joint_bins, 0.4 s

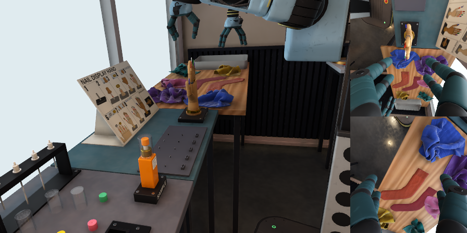R joints 94 74 -84 97 92 -99 -25, 462 -402 1118, 0 0 -100, 67 74 0, 112, tips 19 -66 131, 19 66 131, -19 66 131, -19 -66 131. L joints 106 27 -88 85 -70 87 76, 501 39 1203, 3 -25 -97, 96 28 -5, 60, tips 19 39 131, 19 -38 131, -19 -38 131, -19 38 131. Torso joints 790. Base. Camera -27 976 1275, 51 -78 -36, -85 -52 -7

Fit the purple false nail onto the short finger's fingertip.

done
